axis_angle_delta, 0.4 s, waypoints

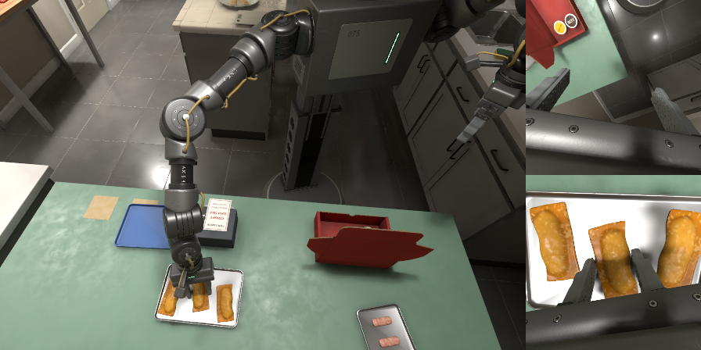R 596 -604 19, 35 -1 -94, -3 -100 0, 48. L 452 130 424, 0 0 -100, -57 82 0, 110. Base. Camera 807 -470 866, -57 14 -81, 21 98 2

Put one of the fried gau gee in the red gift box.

right position: -0.7 2.5 3.3; rotation: 0.38 0.92 0.01 0.5; gripper: 4.7
left position: 0.1 -0.1 0.0; rotation: 0.45 0.89 -0.03 0.1
base: 0.0 0.0 0.0
